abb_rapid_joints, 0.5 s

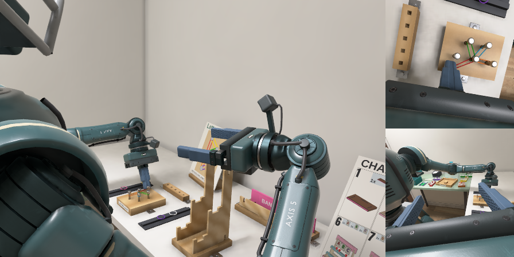R joints 41 30 -14 103 -52 87 -52, 391 -98 340, -32 95 -7, 94 32 9, 110. L joints 49 48 -41 67 -95 91 -83, 522 352 43, -1 -42 -91, -100 -1 1, 0. Torso joints 376. Base. Camera -9 -586 530, 59 77 -25, 80 -60 3
T_ROB_R: MoveAbsJ [41.4,30.3,-14.2,102.7,-51.8,87.5,-52.3], vmax, fine, tool0;
T_ROB_R: g_MoveTo 110.0;
T_ROB_L: MoveAbsJ [49.3,48.5,-40.7,66.5,-95.2,91.4,-82.5], vmax, fine, tool0;
T_ROB_L: g_MoveTo 0.0;
Set_torso [376.4];
Set_base [0.0,0.0,0.0];

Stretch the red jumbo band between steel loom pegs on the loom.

T_ROB_R: MoveAbsJ [41.4,30.3,-14.3,102.6,-51.8,87.5,-52.4], vmax, fine, tool0;
T_ROB_L: MoveAbsJ [52.1,46.8,-41.3,64.9,-96.1,92.5,-81.9], vmax, fine, tool0;
